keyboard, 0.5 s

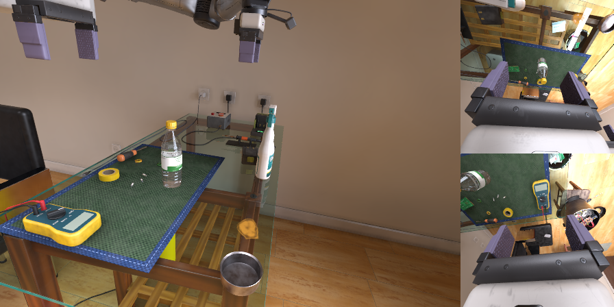R -290 20 457, 0 100 0, -23 0 -97, 94. L 55 6 726, 0 100 0, -23 0 -97, 94. Base. Camera 421, 3 38 92, 100 -8 0

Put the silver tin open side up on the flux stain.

B 73 0 0.0
